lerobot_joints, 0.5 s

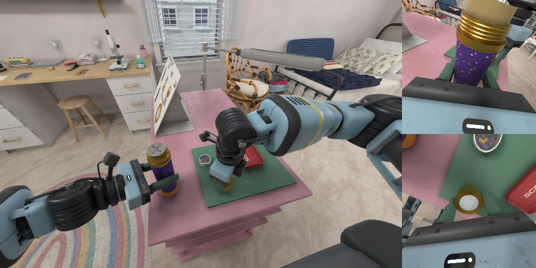R joints 126 41 -92 123 -91 89 -140, 431 -145 47, 0 0 -100, 68 -73 0, 57. L joints -66 130 80 125 9 -8 64, 482 10 92, 33 -91 -25, -94 -33 -2, 54. Torso joints 249. Base. Head -15 42. Camera 242 -22 435, 72 -19 -67, -26 -97 0
{"right_j1.pos": 126.2, "right_j2.pos": 40.5, "right_j3.pos": -91.6, "right_j4.pos": 123.5, "right_j5.pos": -91.3, "right_j6.pos": 88.8, "right_j7.pos": -140.1, "right_grip.pos": 52, "left_j1.pos": -65.5, "left_j2.pos": 130.3, "left_j3.pos": 80.1, "left_j4.pos": 125.1, "left_j5.pos": 9.1, "left_j6.pos": -8.1, "left_j7.pos": 63.8, "left_grip.pos": 49, "t1.pos": 248.8, "forward.pos": 0.0, "left.pos": 0.0, "turn_left.pos": 0.0, "pan.pos": -15.0, "tilt.pos": 42.1}

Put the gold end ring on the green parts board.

{"right_j1.pos": 124.0, "right_j2.pos": 40.5, "right_j3.pos": -92.9, "right_j4.pos": 123.3, "right_j5.pos": -94.2, "right_j6.pos": 87.4, "right_j7.pos": -140.2, "right_grip.pos": 43, "left_j1.pos": -65.7, "left_j2.pos": 130.2, "left_j3.pos": 80.2, "left_j4.pos": 125.1, "left_j5.pos": 9.0, "left_j6.pos": -8.1, "left_j7.pos": 63.8, "left_grip.pos": 41, "t1.pos": 248.9, "forward.pos": 0.0, "left.pos": -0.1, "turn_left.pos": 0.0, "pan.pos": -15.0, "tilt.pos": 42.0}
